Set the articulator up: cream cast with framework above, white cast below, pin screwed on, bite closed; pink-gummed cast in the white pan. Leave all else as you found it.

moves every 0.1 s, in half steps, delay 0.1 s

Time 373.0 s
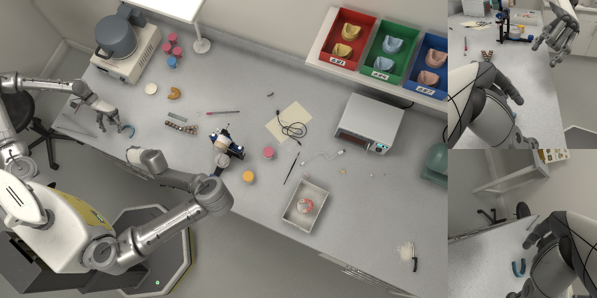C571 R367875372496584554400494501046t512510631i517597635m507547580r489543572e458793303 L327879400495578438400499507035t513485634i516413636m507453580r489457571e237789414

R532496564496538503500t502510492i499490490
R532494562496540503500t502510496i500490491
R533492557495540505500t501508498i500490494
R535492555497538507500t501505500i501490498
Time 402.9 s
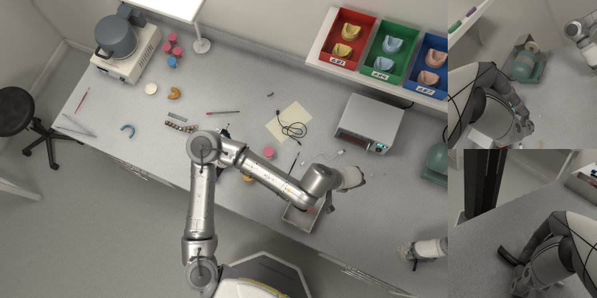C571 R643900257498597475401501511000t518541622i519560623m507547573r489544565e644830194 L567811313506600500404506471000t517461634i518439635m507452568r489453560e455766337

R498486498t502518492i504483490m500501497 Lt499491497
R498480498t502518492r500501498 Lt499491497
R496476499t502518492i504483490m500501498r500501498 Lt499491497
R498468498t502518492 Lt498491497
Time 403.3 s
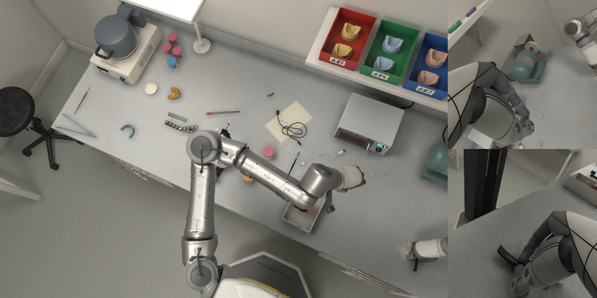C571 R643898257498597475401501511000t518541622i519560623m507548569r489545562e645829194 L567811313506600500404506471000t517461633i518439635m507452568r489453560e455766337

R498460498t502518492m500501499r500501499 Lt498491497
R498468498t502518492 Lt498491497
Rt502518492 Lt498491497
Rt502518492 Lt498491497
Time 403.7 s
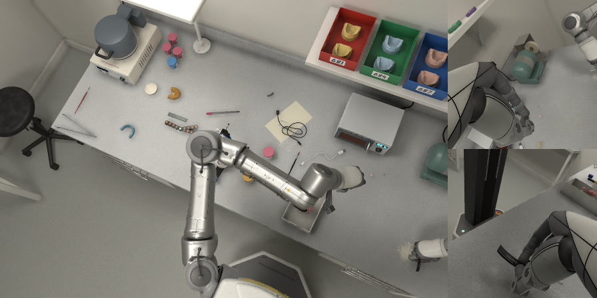C571 R643892257498597475401501511000t518541622i519560623m507549568r489546561e645826193 L567811313506600500404506471000t517461633i518439635m507452568r489453560e455766337

R496498501t502518492 Lt498491497
R496496501t502518492 Lt498491497
R496470501504496499500t502518492 Lt498491497
R496432499510492498500t501518492 Lt498491497
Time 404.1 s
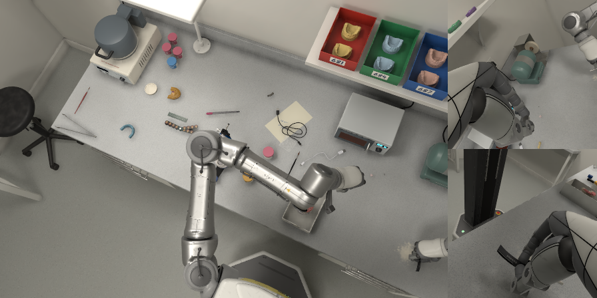C571 R643891257498597475401501511000t518541622i519560623m507549568r489546560e646826193 L567811313506600500404506471000t517462633i518439635m507452568r489453560e455766337

R492420501516486497500t501518492 Lt498491497
R488434504524480496500t501518492 Lt498491497
R487448506528476498500t501519492 Lt498491497
R487452508528474498500t501519492 Lt498491497
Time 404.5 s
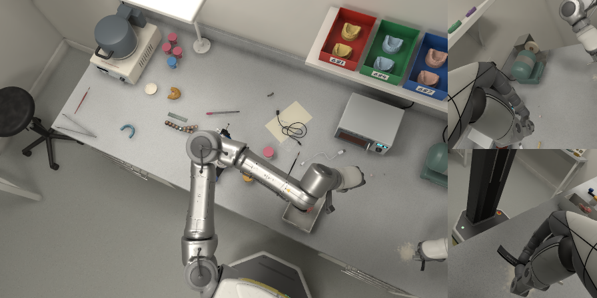C571 R642878259502599486400502501000t518541622i519560623m507549568r489546560e647818188 L567811313506600500404506471000t517462633i518440635m507452568r489453560e454766337

R485452510528474496500t501518491 Lt498491497
R485452510528476496500t501518491 Lt498491497
R485452510528476498500t501518491 Lt498491497
R485452510530476497500t501518492 Lt498491497
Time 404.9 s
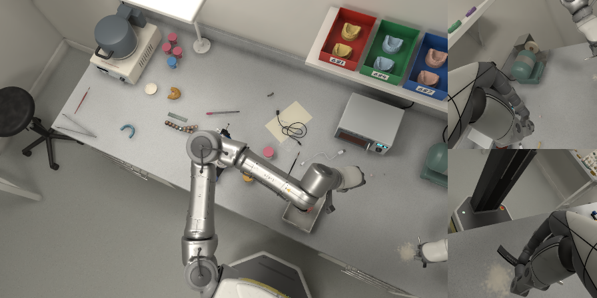C571 R640868262505600508402507483000t518541622i519560623m507549568r489546560e647812184 L567811313506600500404506471000t517462633i518440635m507452568r489453560e455766337

R484454513530476495500t501518492 Lt498491497
R484454513528474496500t501518492 Lt498491497
R486454512528474496500t501518491 Lt498491497
R486454512530476497500t501518491 Lt498491497
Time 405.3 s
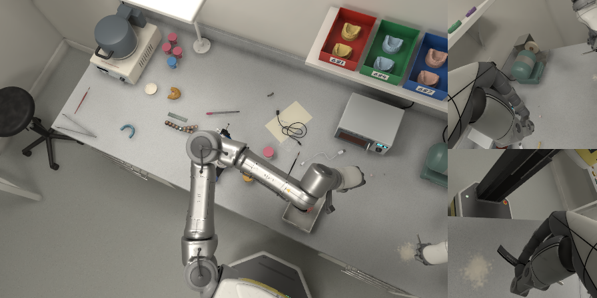C571 R637858265505595530407515468000t518541622i519560623m507549568r489546560e646808180 L567811313506600500404506471000t517462633i518440635m507452568r489453560e455766337

R486454512530476497500t501518491 Lt498491497
R486454512528474496500t501518492 Lt498491497
R486456514528474496500t501518492 Lt498491497
R486456514530476497500t501518492 Lt498491497
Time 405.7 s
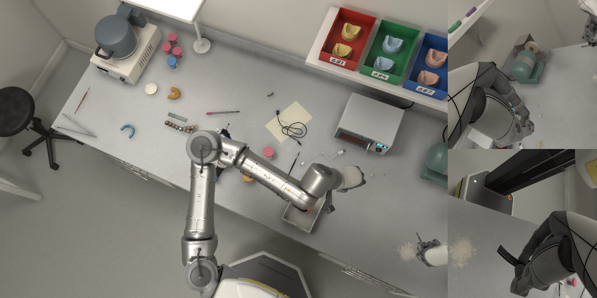C571 R635848269500587550414526455000t518541622i519560623m507549568r489546560e646804176 L567811313506600500404506471000t517462633i518440635m507452568r489453560e455766337

R486456514530476495500t501518491 Lt498491497
R486458514528476496500t501518491e502510498 Lt498491497
R483458519530474495500t501518491 Lt498491497
R483462521530474497500t501518492 Lt498491497
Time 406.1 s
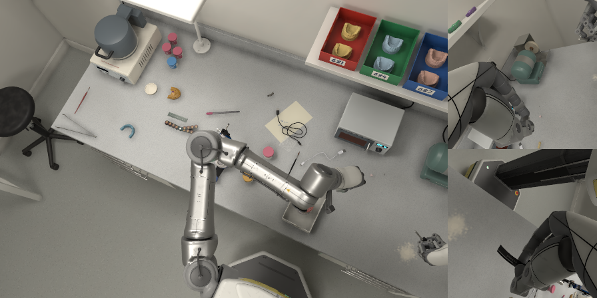C571 R632839273492575566424539447000t518541622i519560623m507549568r489546560e645803174 L567811313506600500404506471000t517462633i518440635m507452568r489453560e455766337

R481464523530476495500t501518492 Lt498491497
R480468527528476496500t501518492 Lt498491497
R476472530528474496500t501518491 Lt498491497
R475476534530474495500t501518491 Lt498491497
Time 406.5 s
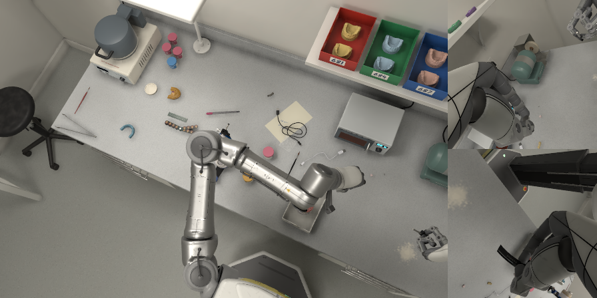C571 R628831279481560578436553444000t518541622i519560623m507549568r489546560e646806175 L567811313506600500404506471000t517462633i518440635m507452568r489453560e455766337

R473484537530476495500t501518491 Lt498491497
R473490537530476497500t501518492 Lt498491497
R472494539530476497500t501518492 Lt498491497
R472498541530476495500t501518492 Lt498491497
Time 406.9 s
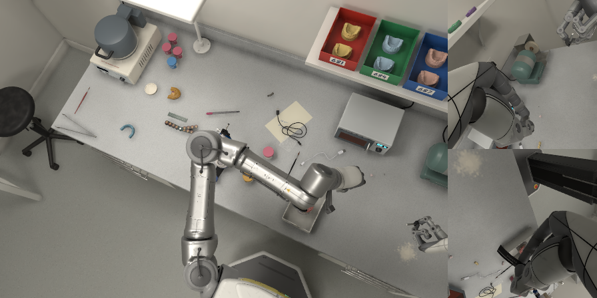C571 R623827287467543584448566446000t518541622i519560623m507549568r489546560e646814181 L567811313506600500404506471000t517462633i518440635m507452568r489453560e455766337

R472500541530476495500t501518491 Lt498491497
R472498541530474495500t501519491 Lt498491497
R472496541530474495500t501519491 Lt498491497
R472496541528476496500t501518492 Lt498491497
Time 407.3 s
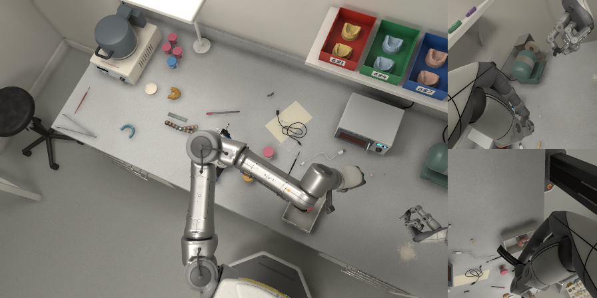C571 R617826296452526584460579453000t518541622i519560623m507549568r489546560e646823189 L567811313506600500404506471000t517462633i518440635m507452568r489453560e455766337

R472494541528476496500t501518491 Lt498491497
R472492541530476495500t501518491 Lt498491497
R472490541530476495500t501519491 Lt498491497
R472490541530476495500t501519492 Lt498491497
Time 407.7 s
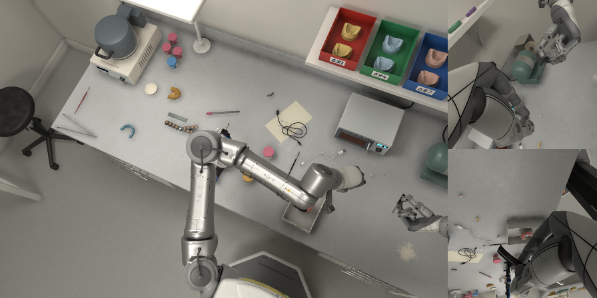C571 R611825305437511577471589464000t518541622i519560623m507549568r489546560e644830198 L567811313506600500404506471000t517462633i518440635m507452568r489453560e455766337

R472488543530476495500t501519492 Lt498491497
R472488543528476496500t501519491 Lt498491497
R472486541528476496500t501518491 Lt498491497
R472484541530476495500t501518491 Lt498491497i502510496
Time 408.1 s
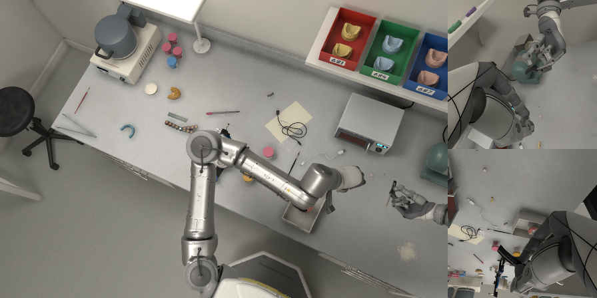C571 R605822314424498565479595479000t518542622i519560623m507549568r489546560e642836210 L567811313506600500404506471000t517462633i518440635m507452568r489453560e455766337

R472486543530476497500t501518491 Lt498491497
R472486543528478498500t500519491 Lt497491497
R478488530520484497500t500519491 Lt498490497i501509497
R490492512t500519491 Lt498490497
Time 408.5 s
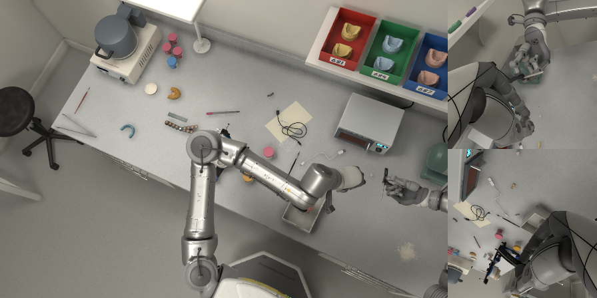C571 R599820323413487548484599496000t518542622i519560623m507549568r489546560e638839223 L567811313506600500404506471000t517462634i519440635m507452568r489453560e455766337

Rt500519491i503483491 Lt498490497
Rt500519491 Lt498490497
Rt500518491 Lt498490498
Rt501515494 Lt498490498
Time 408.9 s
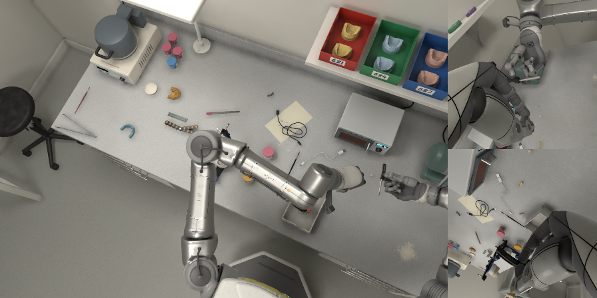C571 R598819324412487545485599500000t519544621i521557622m507549568r489546560e637839225 L567811313506600500404506471000t517462634i518440635m507452568r489453560e455766337

Rt501509497i500491495m500500499r500501499 Lt498490497
Rt500503499i499496498 Lt498490497 B499504499
Rt500501500i499498499m500500501r500500501 Lt498490497 B498511498
Ri499497499m500499503r500498503 Lt498491497 B497519496
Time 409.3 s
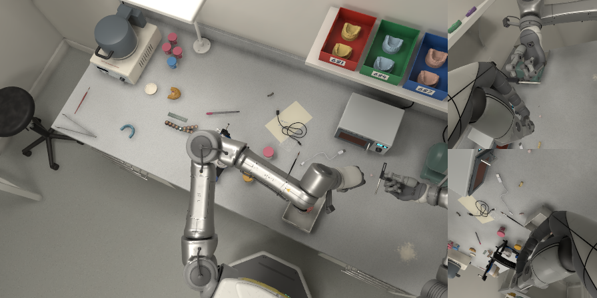C571 R598819325412486546484599499000t519546620i521557623m507549567r489547560e637839225 L567811313506600500404506471000t517461634i518440635m507452568r489453560e454766337

Rt500502500m500499504r500498504 Lt498491497 B496525495
Rt500502500m500499504 Lt498490497 B495532494
Lt498490497 B494538493
Rt500503499r500500501 Lt498490497 B493544491
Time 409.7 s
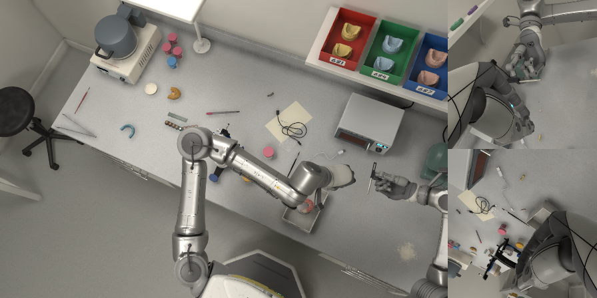C571 R590819326413487547485599500000t519545621i519557623m507548571r489545563e627839226 L558811315506600500404506472000t517462634i518440635m507452568r489453560e446766341

Rt500503499i501496498 Lt498490497 B492549490
R496498499t500503499 Lt498490497 B491554489
Lt498490497 B490559488
Lt498490497 B489563488
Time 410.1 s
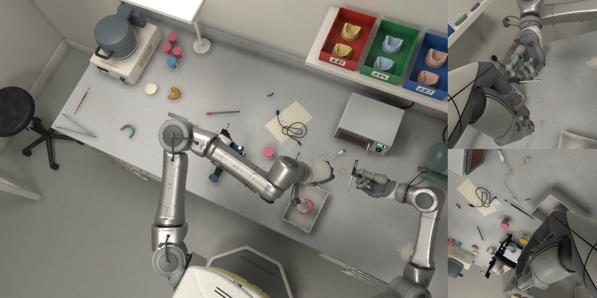C571 R574819329414486549484599500000t519545621i520558624m507547572r489545564e608839228 L542811319506600499403506475000t517462634i518440635m507452568r489453560e430766348

Lt498490497 B489567487
Lt498490497 B489569486
Lt499490497 B489571486
Lt499490497 B488573486
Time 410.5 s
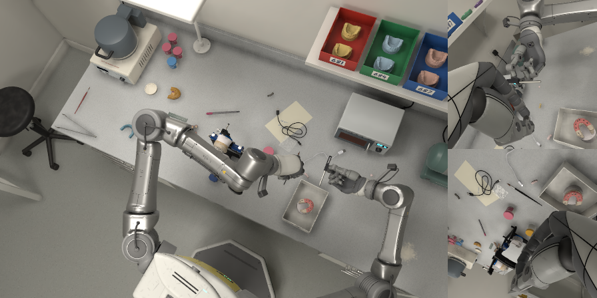C571 R551819334416487553485599501000t519545621i520558624m507547572r489545564e581839231 L519811325506600499402506479000t517462634i518440635m507452568r489453560e409766358

Lt499490497 B488573486
Lt499490497 B488573485
Lt499490497 B489572486
Lt499490497 B489571486
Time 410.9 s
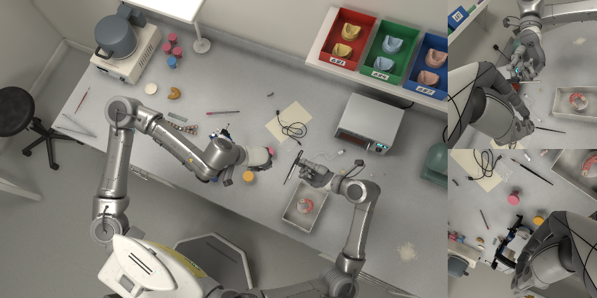C571 R526819340418487556485599501000t519545621i520558624m507547572r489545564e552839236 L494811333506600499402506483000t517462634i518440635m507452568r489453560e385766370

Lt499490497 B489569486
Lt499490497 B489566487
Lt499490497 B490563488
Lt499490497 B491559488
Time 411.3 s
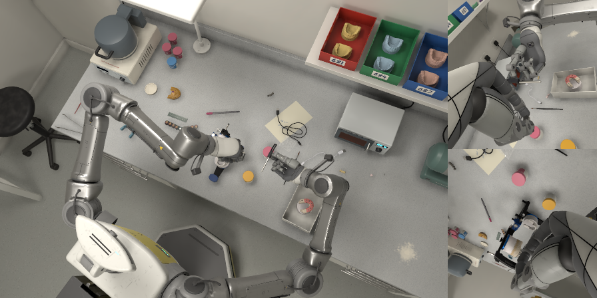C571 R503819347421487559485599502000t519545621i520558624m507547572r489545564e525839242 L471811341506600499401506487000t517462634i518440635m507452568r489453560e364766383

Lt499490497 B491555489
Lt499490497 B492549490
Lt499490497 B493543492
Lt499490497 B494538493
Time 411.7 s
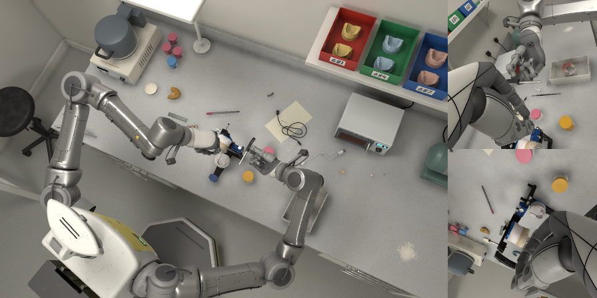C571 R485819354423487562485599502000t519545621i520558624m507547572r489545564e504839248 L452811349506600498401506490000t517462634i518440635m507452568r489453560e347766394

Lt499490497 B494532494
Lt499490497 B495525495
Lt499490497 B497518496
R499498496502500500500 Lt499490497i501509497 B499511497
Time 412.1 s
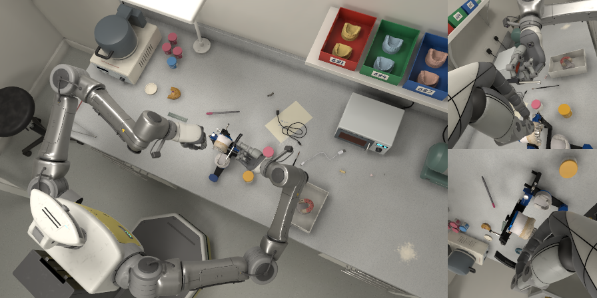C571 R474819358424487563485599503000t519545621i520558624m507547572r489545564e491839252 L441811353506600498400506492000t517462634i518440635m507452568r489453560e337766400

Lt499490497
Lt499490497
Lt499490497
R497498496 Lt499490497
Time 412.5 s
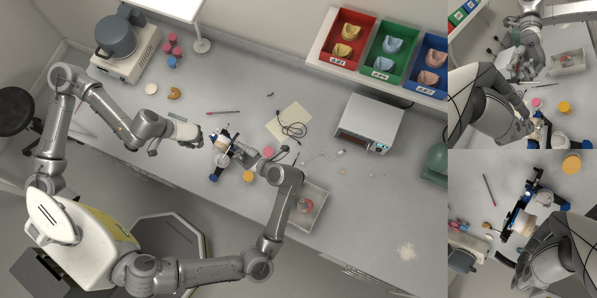C571 R472819358424486564485599503000t519545621i520558624m507547572r489545564e488839252 L439811354506600498400506493000t517461634i518439635m507452568r489453560e335766402

Lt499490497
Lt499490497
Lt499490497
Lt499490497
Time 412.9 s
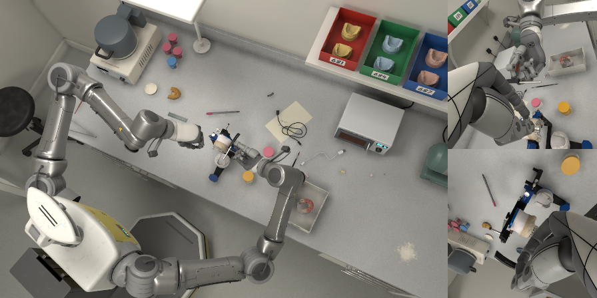C571 R472819358424486564485599503000t519545621i520558624m507547572r489545564e488839252 L439811354506600498400506493000t517461634i518439635m507452568r489453560e335766402

Lt499491497
Lt499491497
Lt499491497
R501508496497498494500 Lt499490497
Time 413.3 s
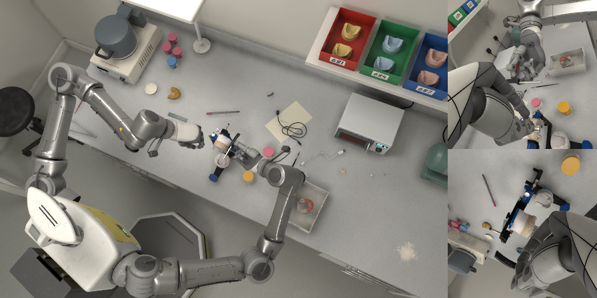C571 R473819358424486564485599503000t519545621i520558624m507547572r489545564e488839252 L440811354506600498400506493000t517461634i518439635m507452568r489453560e335766402

R511524490494498485500 Lt499490497
R520538483488496476500 Lt499490497
R523548480485494468500 Lt499491497
R525554478482494464500m500500501r500500501 Lt499491497
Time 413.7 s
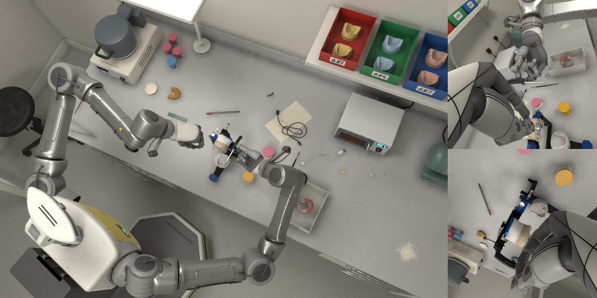C571 R475824356422497563495600499000t519545621i520558624m507547572r489545564e489836250 L439811354506600498400506493000t517461634i518439635m507452568r489453560e335766402

R525554478482494464500 Lt499490497
R525554478483494466500m500500502r500499501 Lt499490497
R525556480484494464500r500499501 Lt499490497
R525556478484494464500r500499501 Lt499491497
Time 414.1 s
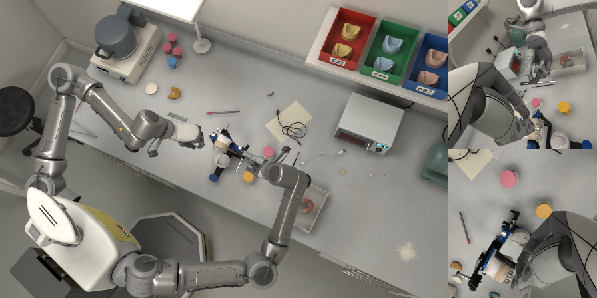C571 R481838351422524558520597487000t519545621i520558624m507547573r489545565e491830247 L439811354506600498400506493000t517461634i518439635m507452568r489453560e335766402

R525554478482494464500m499500501r500500501 Lt499491497
R525554478482496464500r500500501 Lt499491497
R523556480482496464500 Lt499490497
R523556480482494464500 Lt499490497
